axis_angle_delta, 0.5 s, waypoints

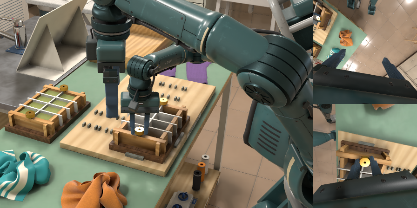R 408 -256 105, 1 0 -100, 100 -1 1, 29. L 469 117 447, 0 0 -100, 0 100 0, 110. Base. Camera 438 844 867, -6 -85 -52, -100 5 3

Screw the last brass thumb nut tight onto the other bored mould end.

right position: 0.0 0.0 -0.2; rotation: 0.01 0.01 -1.00 54.3; gripper: 0.0
left position: 0.0 0.0 0.0
base: 0.0 0.0 0.0
